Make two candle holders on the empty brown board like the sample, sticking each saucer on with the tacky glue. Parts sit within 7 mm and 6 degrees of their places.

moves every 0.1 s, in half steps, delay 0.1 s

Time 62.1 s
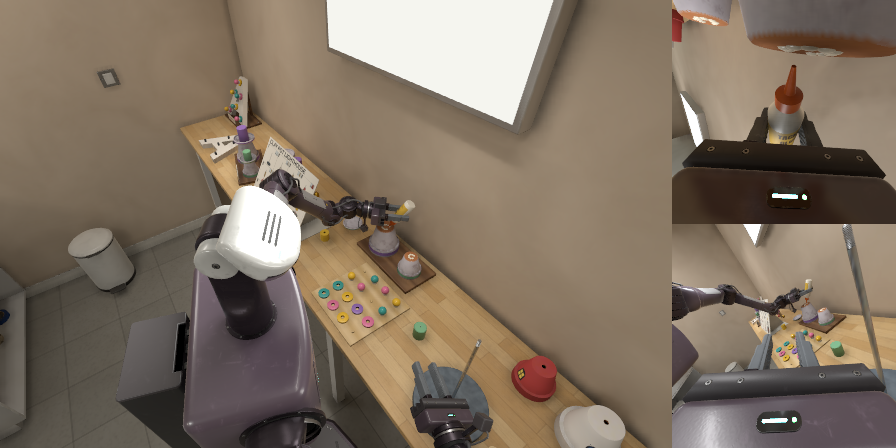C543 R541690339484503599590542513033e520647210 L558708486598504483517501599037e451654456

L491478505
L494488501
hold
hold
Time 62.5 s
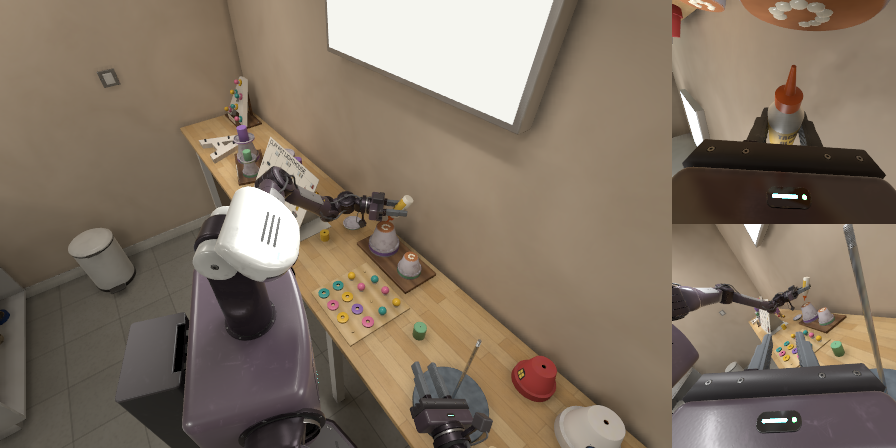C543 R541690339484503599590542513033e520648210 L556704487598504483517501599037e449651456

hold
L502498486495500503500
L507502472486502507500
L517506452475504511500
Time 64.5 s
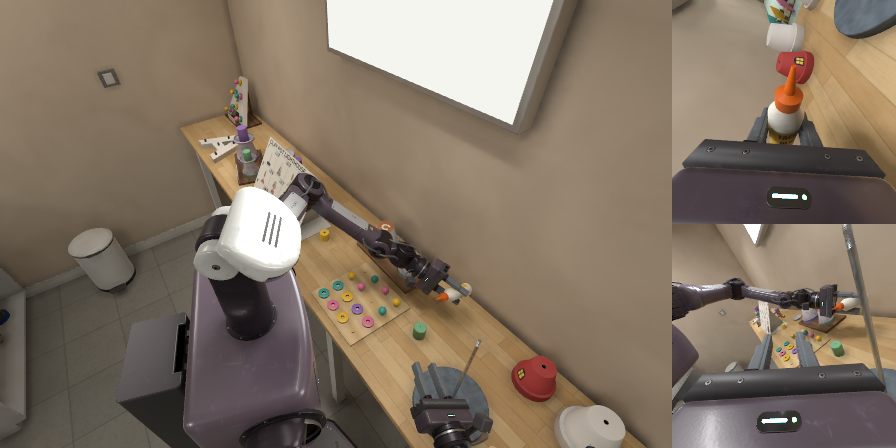C543 R541690339484503599590542513033e520648210 L588722400577533445460592499037e470656454

L532522399461494541500e568524468
L532524402463492542500e568528463
L531524401464492543500
L532522402466492544500
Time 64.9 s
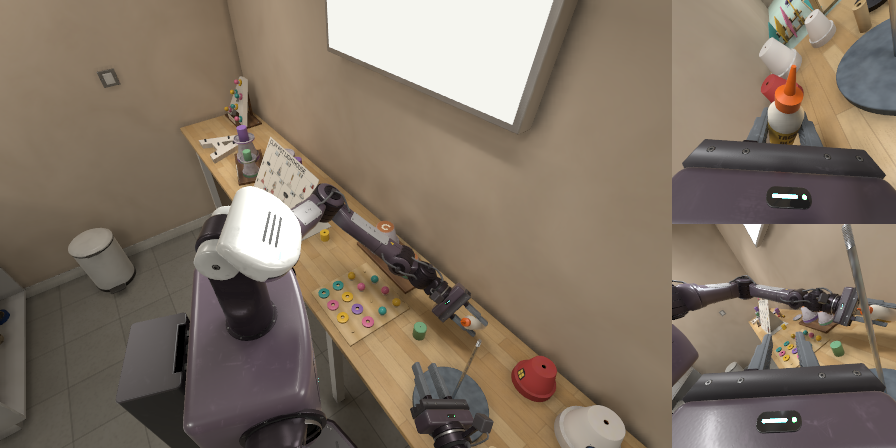C543 R541690339484503599590542513033e520647210 L595728378568538437434570472037e485661447

L532524402469490547500
L534524403472488547500
L534524403472488547500e566526427
L531526409474488544500e561524423
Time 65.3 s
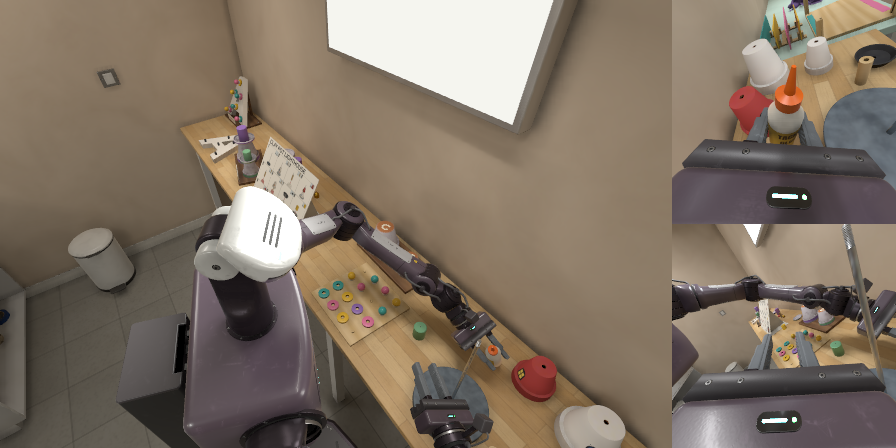C543 R541690339484503599590542513033e520647210 L603734356558545432418534453037e499668435

L528528419478490539500e551526420
L519534440483492530500e537528427
L509538461486494520500e524524440
L503534484
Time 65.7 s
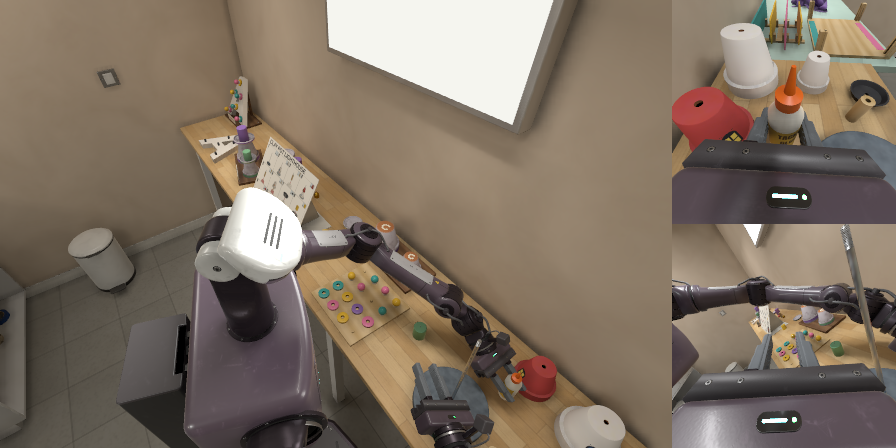C543 R542690339484503599590542513033e520647210 L609742340550549428417503444037e510674418

L498526499499500502500
L497514503
L497506500
hold
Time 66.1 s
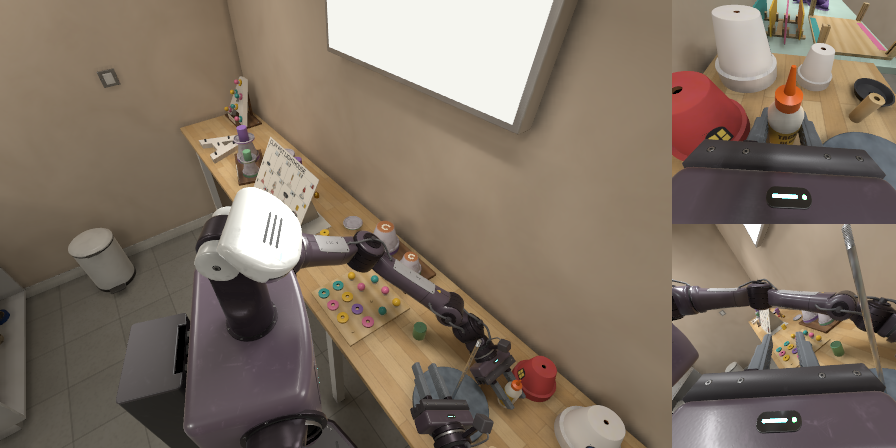C543 R541690339484503599590542513033e520647210 L610747338549549428417500444037e511677413

hold
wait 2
L497498503
L497498503500500500523
hold
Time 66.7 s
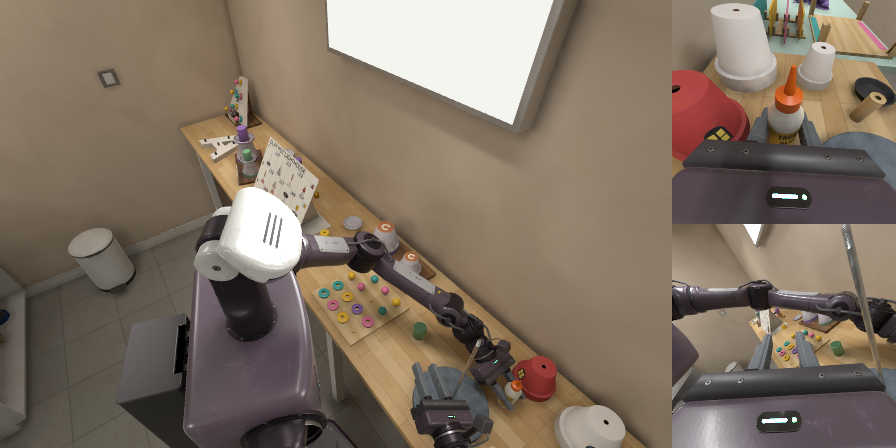C543 R541690339484503599590542513033e520647210 L610748338549549428417500444037e511677412

hold
hold
hold
hold
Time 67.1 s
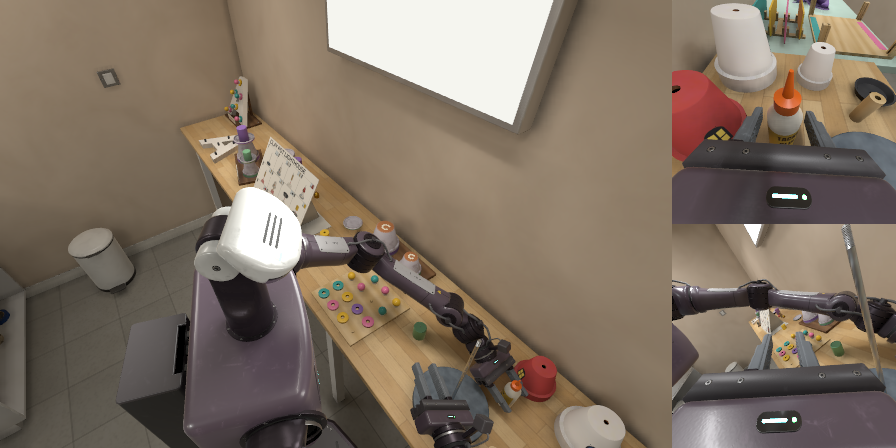C543 R541690339484503599590542513033e520647210 L610747338549549428417500444060e511677412

hold
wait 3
L495498503
hold
hold
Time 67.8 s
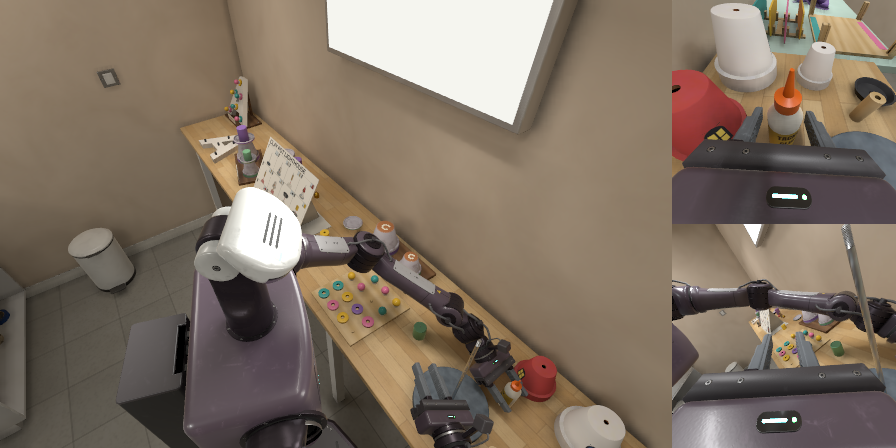C543 R541690339484503599590542513033e520647210 L610747338549549428417500444060e511677413

hold
L494492508
L486484517
L477474531
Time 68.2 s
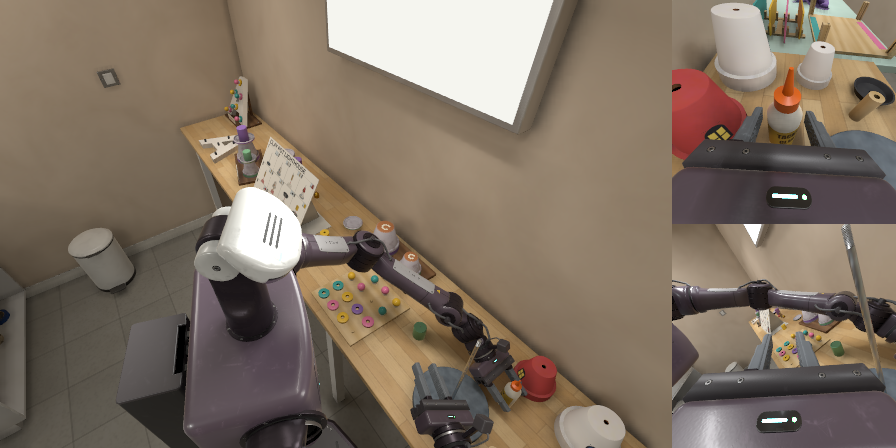C543 R541690339484503599590542513033e520647210 L609747339549549428417500444060e511677414

L471464544500498500518
L470450555502494501500
L473438564502490504500
L483430567504480508500
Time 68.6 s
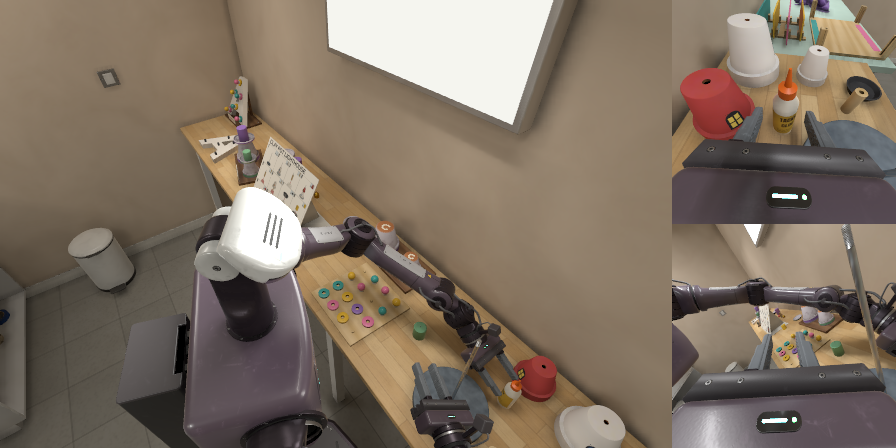C543 R541690339484503599590542513033e520647210 L604739348551550429419500442060e505673426

L496424567507470511500e471456551
L505418569508464512500e480452540
L510416573507462514500e480452533
L510414573508460515500
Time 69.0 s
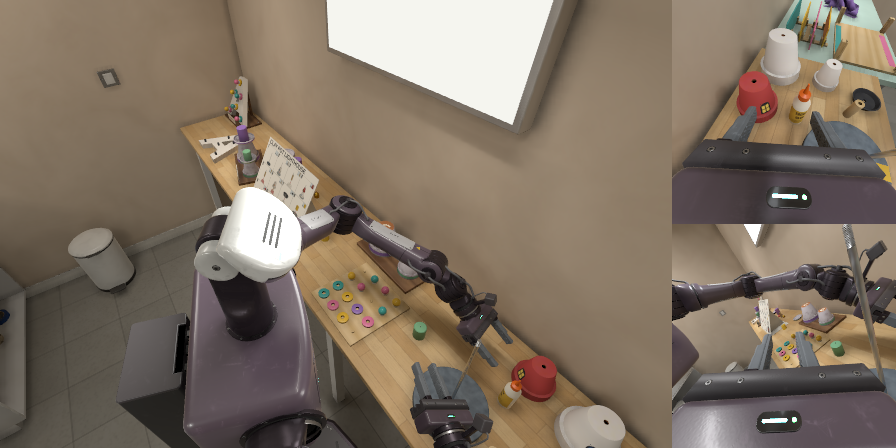C543 R541690339484503599590542513033e520648210 L603725361559555441430498429078e497663438

L510414573508458515500
L510414573510458513500
L508416572510460513500
L508422566508464515500e522452489
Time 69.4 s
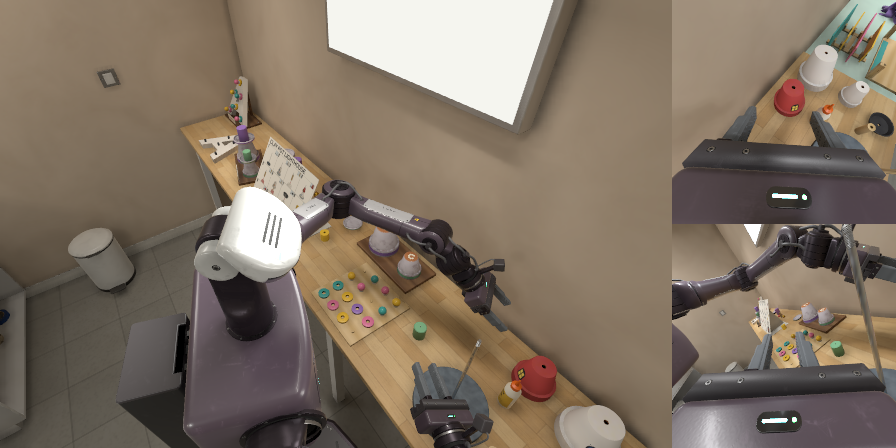C543 R541690339484503599590542513033e520647210 L605704380568566468460497408078e495653443

L505434556507468514500e524452486
L502454538505478509500
L499472523503486505500
L500486510
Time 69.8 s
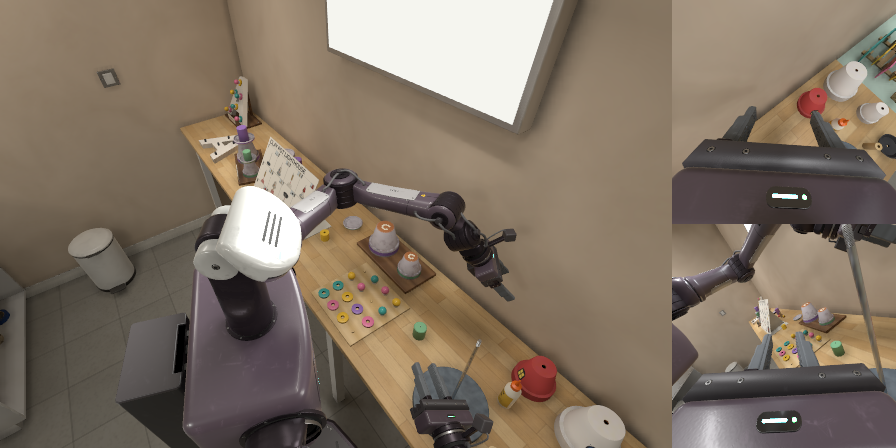C543 R541690339484503599590542513033e520647210 L607690392567574488483499402078e498644442

L497494503
L497498500
hold
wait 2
L498500499
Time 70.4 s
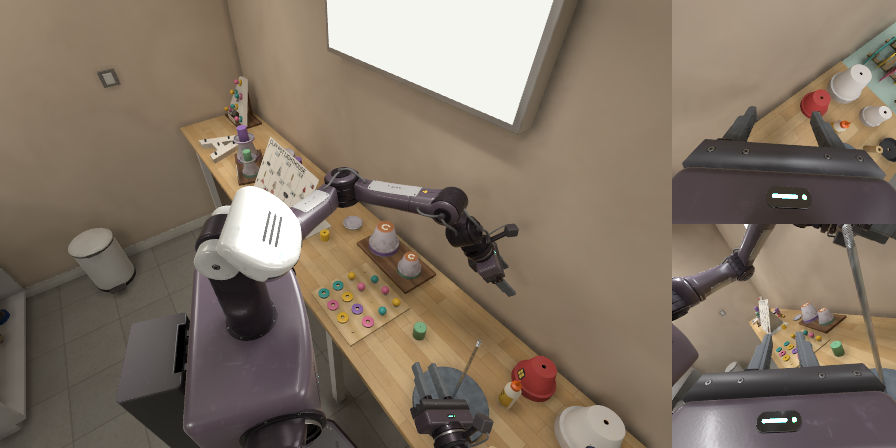C543 R541690339484503599590542513033e520647210 L607688394566574490485500401078e498643441

hold
L498500499
hold
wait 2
B500504502
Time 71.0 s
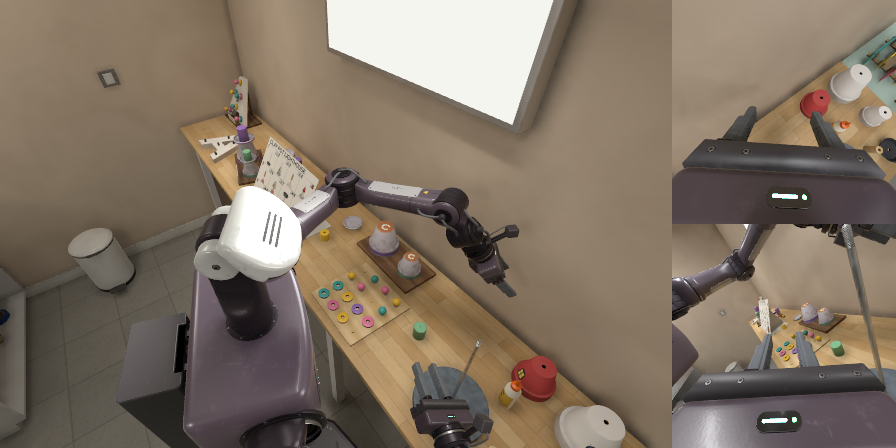C543 R541690339484503599590542513033e520647210 L607688393566574490485500401078e499643441

B500516506
B500531511
B500542514
B499546516
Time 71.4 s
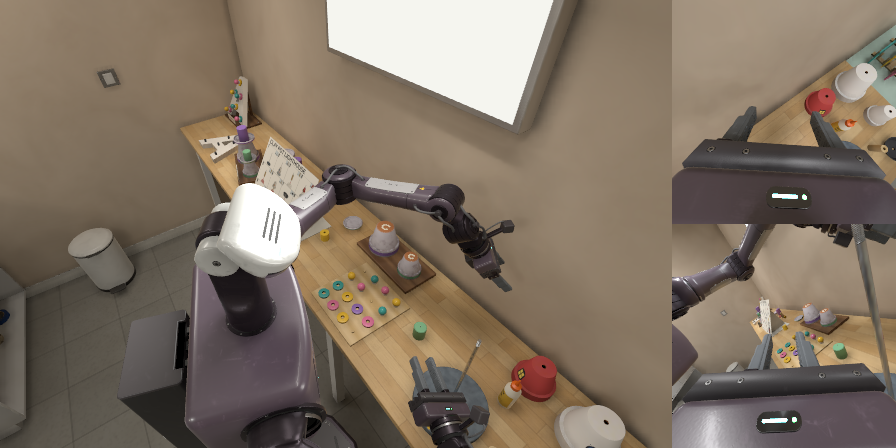C543 R540690345482502598589542515033e521647218 L605688400566574492487501401078e495643448

B499542515
B500529510
B500512504
hold
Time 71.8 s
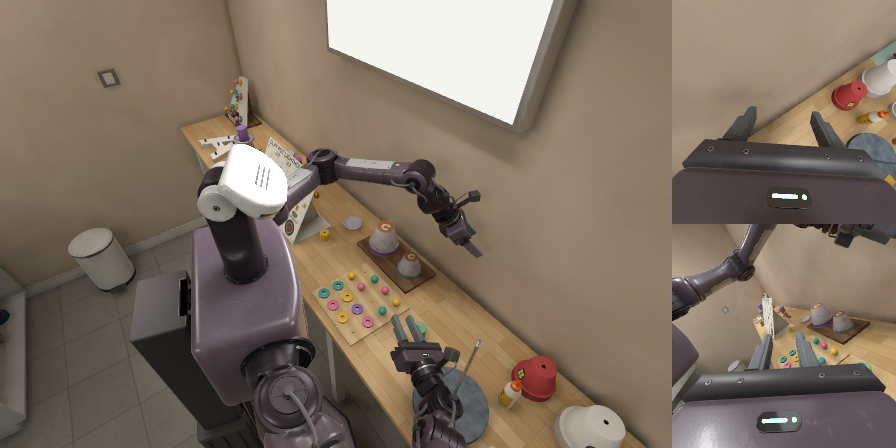C543 R533690371478504597589542518033e520647238 L595689429567574493491499400078e485643467

B500498500
B500501500
B500503501
B500505502
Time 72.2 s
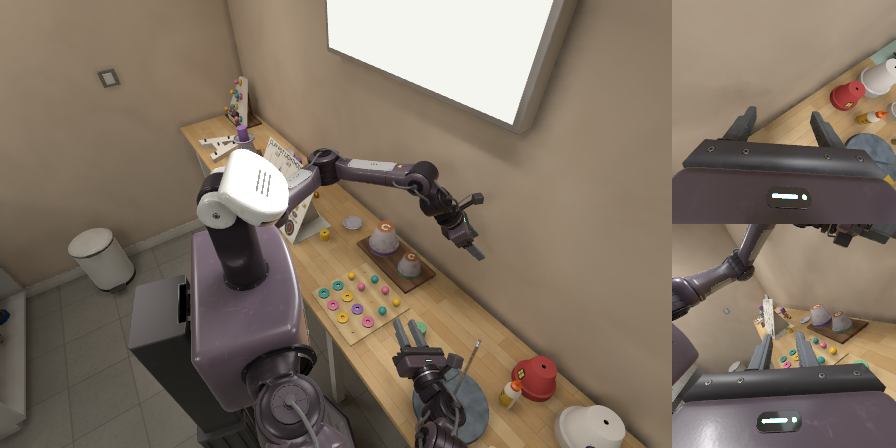C543 R534690366478502598589542519033e520647238 L597688424567574494491501400078e485643468

B500507503
B500508502
B500507502
B500507502
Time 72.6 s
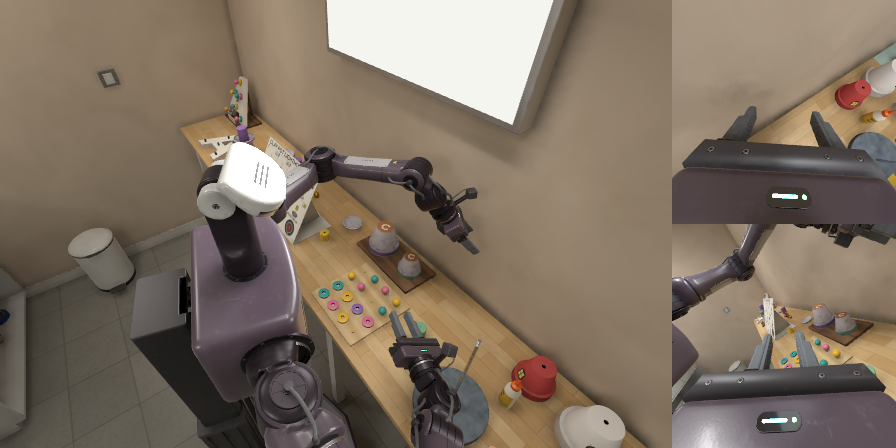C543 R532690372477503597589542519033e520647241 L595689431567574494492500400078e483643471

B500508503
B500509503
B500510504
B500510504
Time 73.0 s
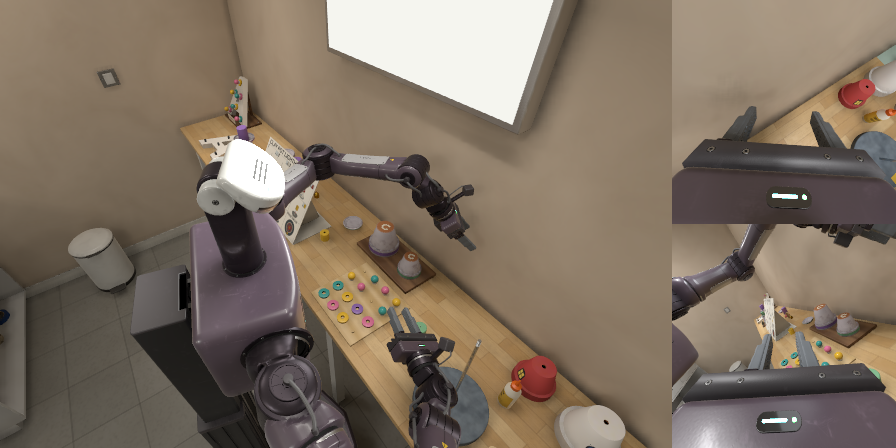C543 R531690376477503597588542520033e520647245 L593688435567574495493500400078e481643474

B500510504
B500510503
B500510503
B500510504
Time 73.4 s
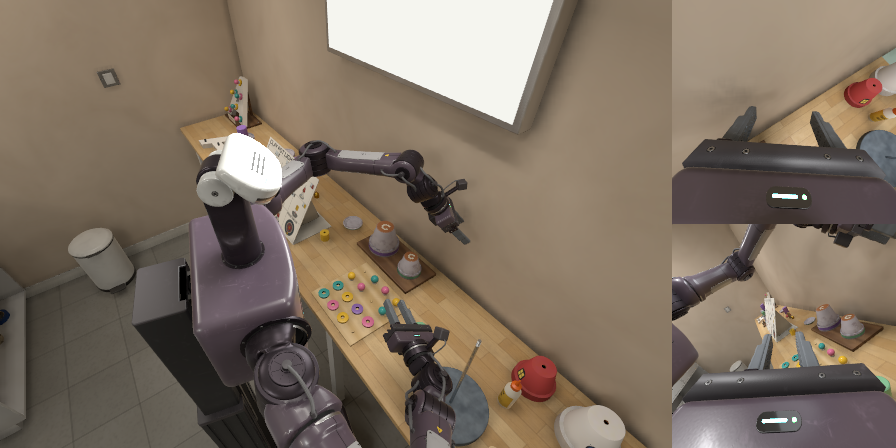C543 R530690381475503597588542521033e520647251 L590688441567574496494500400078e478643479

B500511504
B500511503
B500510503
B500509504
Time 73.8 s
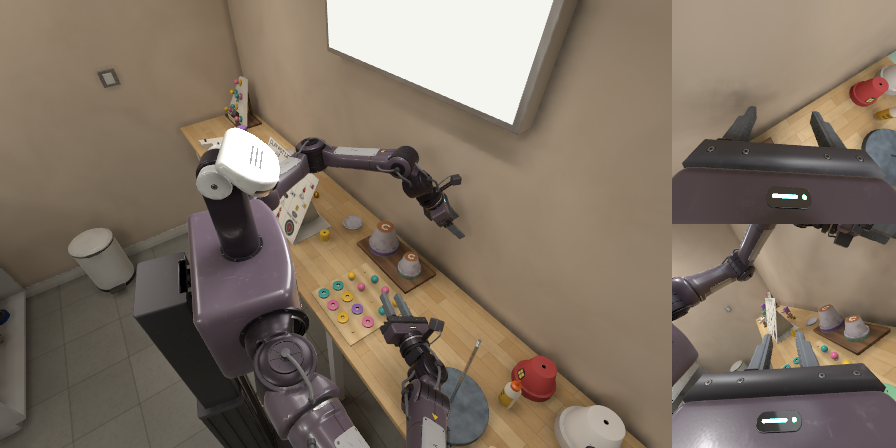C543 R528690387474503597588542522033e519647256 L588688447567574497495500400078e475643484

B500509503
B500508503
B500508503
B500507503
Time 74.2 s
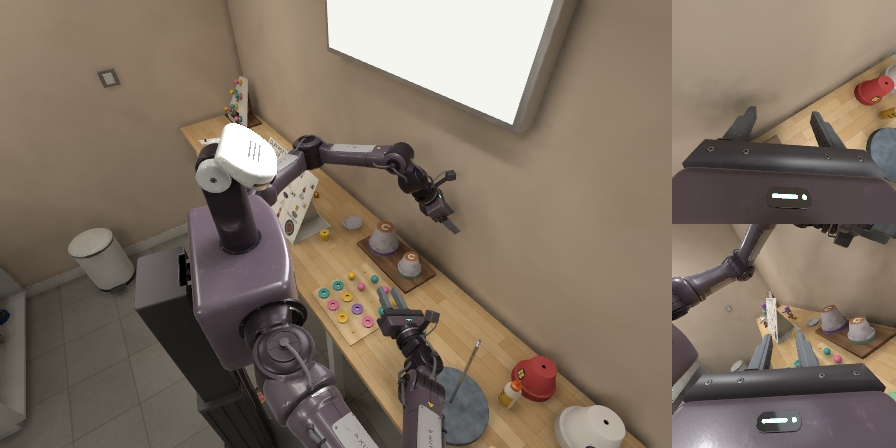C543 R526690391474503596588542523033e519647261 L586688452567574497496500400078e473643488

B500506502
B500505502
B500505501
B500504501
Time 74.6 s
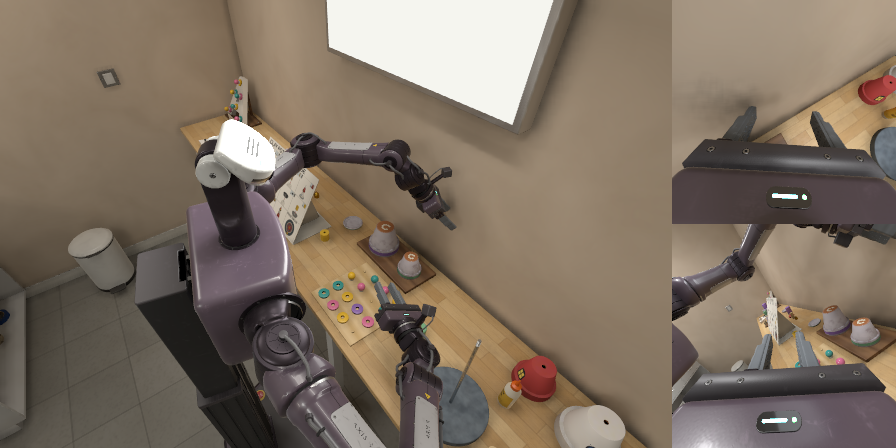C543 R525690395473503596587542524033e519647264 L584688456567574498497500400078e471643491

hold
B500501501
hold
hold
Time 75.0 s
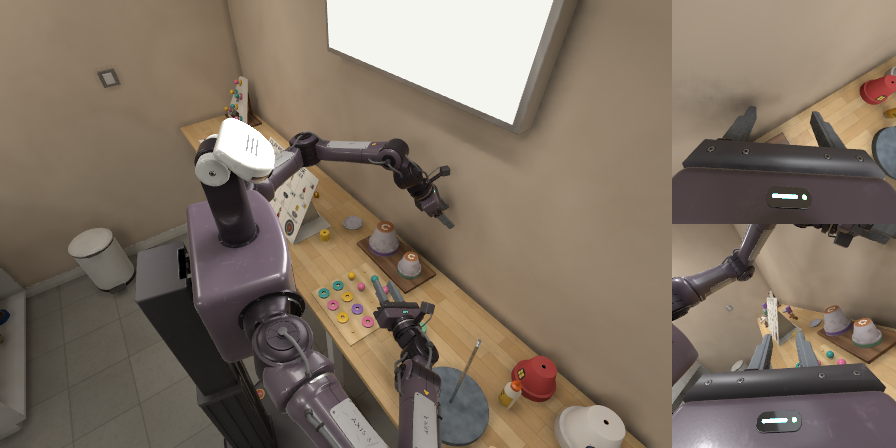C543 R524690396472503596587542524033e519647265 L583688458567574498497500400078e470643492

B500501500
B500503501
B500504501
B500504501
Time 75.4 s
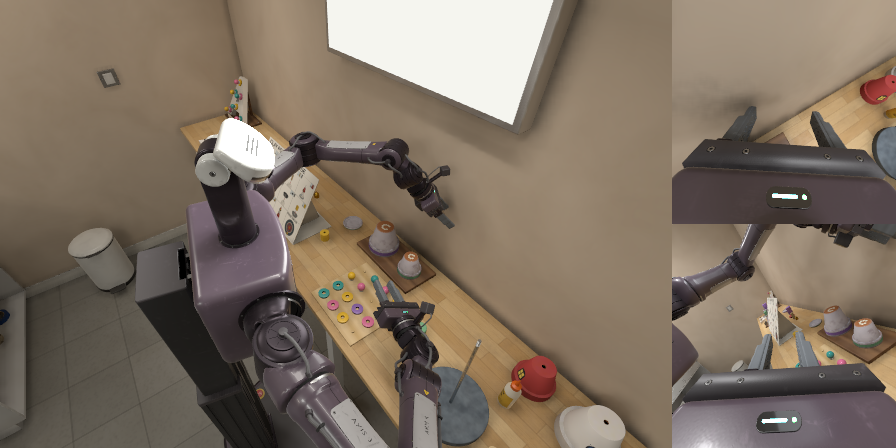C543 R524690396472503596587542524033e519647266 L583688458567574498497500400078e470643493

B500505502
B500505502
B500505502
B500504501
